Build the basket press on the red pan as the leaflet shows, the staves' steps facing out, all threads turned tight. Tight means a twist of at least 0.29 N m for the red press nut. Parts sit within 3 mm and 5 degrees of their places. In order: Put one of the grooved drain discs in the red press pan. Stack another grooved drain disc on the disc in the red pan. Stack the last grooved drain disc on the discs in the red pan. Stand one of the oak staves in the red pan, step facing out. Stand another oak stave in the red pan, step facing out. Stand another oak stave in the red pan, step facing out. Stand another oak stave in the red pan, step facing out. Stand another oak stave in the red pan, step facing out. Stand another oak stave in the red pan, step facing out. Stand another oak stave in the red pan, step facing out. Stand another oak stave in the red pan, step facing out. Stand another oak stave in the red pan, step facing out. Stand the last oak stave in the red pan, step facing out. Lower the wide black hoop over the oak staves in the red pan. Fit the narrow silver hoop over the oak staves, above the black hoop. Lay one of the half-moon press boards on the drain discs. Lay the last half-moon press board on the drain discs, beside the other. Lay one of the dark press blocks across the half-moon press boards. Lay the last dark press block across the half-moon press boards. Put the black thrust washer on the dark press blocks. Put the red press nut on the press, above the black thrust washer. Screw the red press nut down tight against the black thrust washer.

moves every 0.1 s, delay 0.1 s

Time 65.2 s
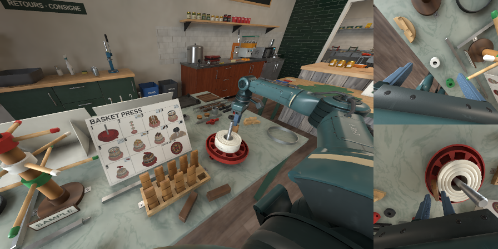C534 R569591390499600501435500424025e599539321 L376570243500600500528500596110e379536171

R484465488499464500500
R479475485499456500500
R477485484500451500504e500493499
R477493483500451500500
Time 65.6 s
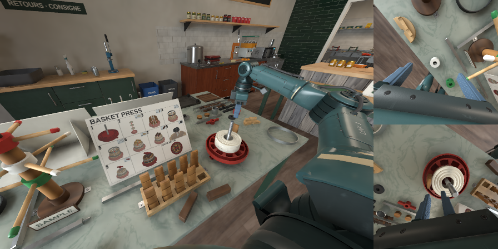C534 R562576386499600500476500403025e598536321 L376570243500600500528500596110e379536171

R477497483500451500500
R478501483499450500500
R478503484499450500500
R477504484499451500500
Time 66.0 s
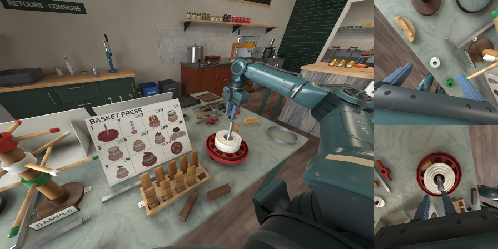C534 R553574378499600500547500412029e599535321 L376570243500600500528500596110e379536171

R477505483500450500500
R477507483500450500500e497498502
R478508483500451500500
R477508483499451500500
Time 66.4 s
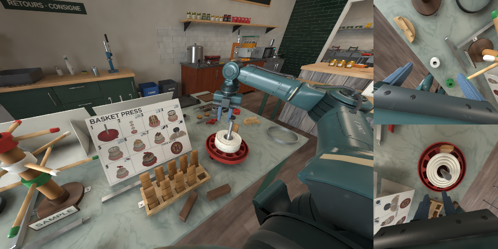C534 R544576372500600500590500457029e598535322 L376570243500600500528500596110e380536171

R478509484499451500500
R478510484499450501500
R478510483500450501500
R478511483500451500500e493498505
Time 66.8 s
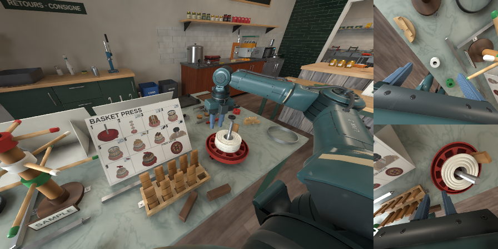C534 R534580364500600500593500538029e595536323 L376570243500600500528500596110e379536171

R477511483500451500500
R477512484500450500500
R478513484500450500500
R477515483500450501500
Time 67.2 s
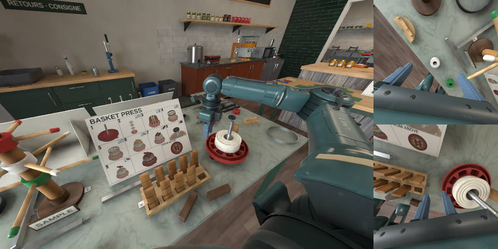C534 R524585357501600500544499590029e592536326 L376570243500600500528500596110e380536171

R477516483499451501500
R479519484499454500500
R482522486500459500500e487503507
R488526490500472501500
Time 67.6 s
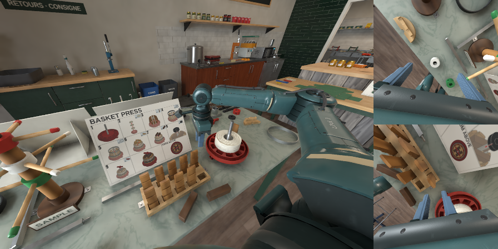C534 R515591351500600500482500598029e586539329 L376570243500600500528500596110e379536171

R494526495500485501500
R498523498
R499518500500499500470
R500511500
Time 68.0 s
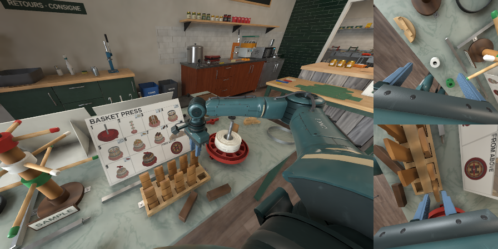C534 R511603348500600500449500586029e584541331 L376570243500600500528500596110e379536171

R500505500
hold
hold
R500500500
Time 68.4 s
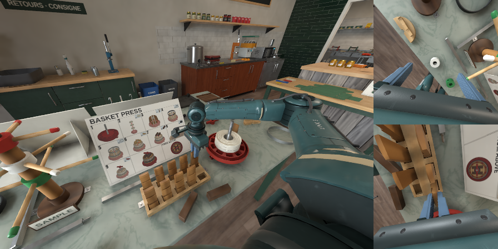C534 R511606348500600500449500586011e583542331 L376570243500600500528500596110e379536171

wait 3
R500490500
R501478501
R502467503500505500500
R505462505500513500500
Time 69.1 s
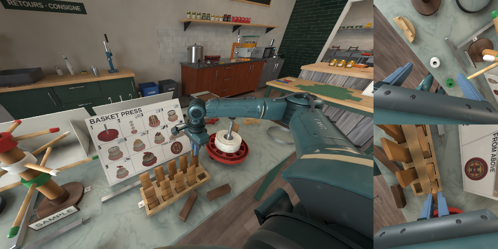C534 R511601348500600500449499586010e584541331 L376570243500600500528500596110e379536171

R512464512500528500500
R519469519500542500500e509488494
R522474523500549499500
R523477524500551499500
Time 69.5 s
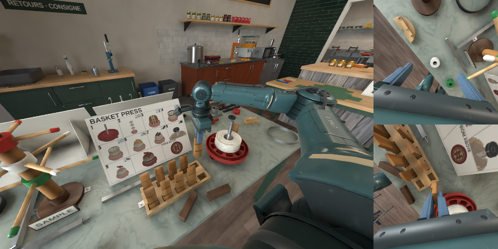C534 R516587353499600500485499599010e587536329 L376570243500600500528500596110e379536171

R523478523500552500500
R523478523500553500500
R523478523501552500500e505493496
R523478524501553499500e503492497
